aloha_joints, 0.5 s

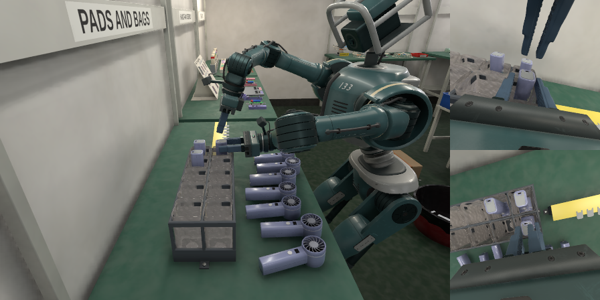R joints 113 -3 -98 69 98 -84 71, 516 85 1020, 30 0 -95, 0 -100 0, 13. L joints 95 25 -122 125 -5 -98 119, 510 84 956, 100 0 -7, 0 -100 0, 42. Torso joints 320. Base. Camera 483 903 1351, 2 -89 -45, -100 -1 -2
[1.667, 0.444, -2.136, 2.182, -0.089, -1.717, 2.068, 0.38, 1.965, -0.056, -1.712, 1.205, 1.704, -1.466, 1.247, 0.12, 0.320, 0.000, 0.000, 0.000]

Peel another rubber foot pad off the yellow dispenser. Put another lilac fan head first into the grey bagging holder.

[1.655, 0.435, -2.101, 2.301, -0.036, -1.824, 2.045, 0.46, 1.991, 0.058, -1.741, 1.342, 1.706, -1.437, 1.265, 0.25, 0.321, 0.000, 0.000, 0.000]
